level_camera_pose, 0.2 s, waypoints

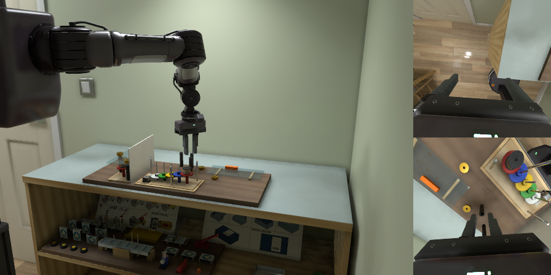R -62 392 1286, -1 100 0, -86 0 -52, 26. L -799 207 1456, 0 100 0, 95 0 -32, 110. Base. Camera 497, 0 25 97, 100 0 0
R484598572499600500414500448026 L300552614500600500595500468110 B500500500

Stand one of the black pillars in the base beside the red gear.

R484601571500600500414500448026
